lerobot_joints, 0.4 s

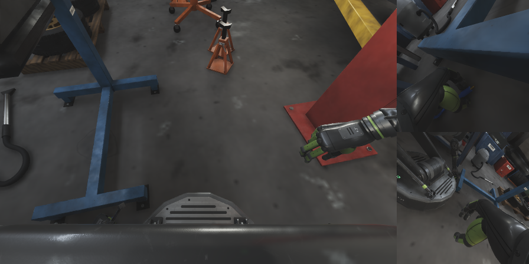R joints 42 96 -58 114 -54 65 96, 293 -354 527, 1 0 -100, -1 100 0, 40, tips 15 19 124, 24 75 126, 6 75 125, -10 40 66, -21 39 60. L joints -10 11 11 34 -70 -20 127, 162 452 17, 1 0 -100, -37 -93 0, 28, tips 15 -26 124, 23 -68 126, 6 -68 125, -10 -40 66, -21 -39 60. Torso joints 27. Base. Head 0 57. Camera 88 -1 982, 54 0 -84, 0 -100 0
{"right_j1.pos": 42.3, "right_j2.pos": 95.7, "right_j3.pos": -57.8, "right_j4.pos": 114.4, "right_j5.pos": -54.3, "right_j6.pos": 65.3, "right_j7.pos": 96.2, "right_grip.pos": 42, "right_thumb_x.pos": 15.1, "right_thumb_y.pos": 19.2, "right_thumb_z.pos": 124.4, "right_index_x.pos": 24.1, "right_index_y.pos": 74.7, "right_index_z.pos": 125.6, "right_middle_x.pos": 6.0, "right_middle_y.pos": 74.5, "right_middle_z.pos": 125.4, "right_ring_x.pos": -9.8, "right_ring_y.pos": 39.8, "right_ring_z.pos": 66.0, "right_little_x.pos": -21.0, "right_little_y.pos": 38.7, "right_little_z.pos": 59.9, "left_j1.pos": -9.7, "left_j2.pos": 11.3, "left_j3.pos": 10.5, "left_j4.pos": 34.0, "left_j5.pos": -69.7, "left_j6.pos": -20.4, "left_j7.pos": 127.1, "left_grip.pos": 29, "left_thumb_x.pos": 14.8, "left_thumb_y.pos": -25.5, "left_thumb_z.pos": 124.4, "left_index_x.pos": 23.5, "left_index_y.pos": -68.5, "left_index_z.pos": 125.5, "left_middle_x.pos": 6.4, "left_middle_y.pos": -68.2, "left_middle_z.pos": 125.0, "left_ring_x.pos": -9.9, "left_ring_y.pos": -40.0, "left_ring_z.pos": 66.1, "left_little_x.pos": -21.4, "left_little_y.pos": -39.4, "left_little_z.pos": 59.5, "t1.pos": 27.0, "forward.pos": 0.0, "left.pos": 0.0, "turn_left.pos": 0.0, "pan.pos": 0.0, "tilt.pos": 57.2}

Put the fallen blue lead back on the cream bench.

{"right_j1.pos": 42.3, "right_j2.pos": 95.7, "right_j3.pos": -57.8, "right_j4.pos": 114.4, "right_j5.pos": -54.3, "right_j6.pos": 65.3, "right_j7.pos": 96.3, "right_grip.pos": 42, "right_thumb_x.pos": 15.3, "right_thumb_y.pos": 18.4, "right_thumb_z.pos": 124.4, "right_index_x.pos": 24.2, "right_index_y.pos": 74.7, "right_index_z.pos": 125.6, "right_middle_x.pos": 6.0, "right_middle_y.pos": 74.5, "right_middle_z.pos": 125.5, "right_ring_x.pos": -9.9, "right_ring_y.pos": 39.9, "right_ring_z.pos": 65.5, "right_little_x.pos": -20.6, "right_little_y.pos": 38.6, "right_little_z.pos": 60.0, "left_j1.pos": -9.0, "left_j2.pos": 11.6, "left_j3.pos": 10.0, "left_j4.pos": 32.6, "left_j5.pos": -71.2, "left_j6.pos": -20.2, "left_j7.pos": 129.0, "left_grip.pos": 29, "left_thumb_x.pos": 14.6, "left_thumb_y.pos": -25.7, "left_thumb_z.pos": 124.5, "left_index_x.pos": 23.3, "left_index_y.pos": -68.5, "left_index_z.pos": 124.9, "left_middle_x.pos": 6.3, "left_middle_y.pos": -68.3, "left_middle_z.pos": 124.9, "left_ring_x.pos": -9.9, "left_ring_y.pos": -40.2, "left_ring_z.pos": 65.8, "left_little_x.pos": -21.2, "left_little_y.pos": -39.4, "left_little_z.pos": 59.6, "t1.pos": 27.0, "forward.pos": 0.0, "left.pos": 0.1, "turn_left.pos": 0.0, "pan.pos": 0.0, "tilt.pos": 57.2}
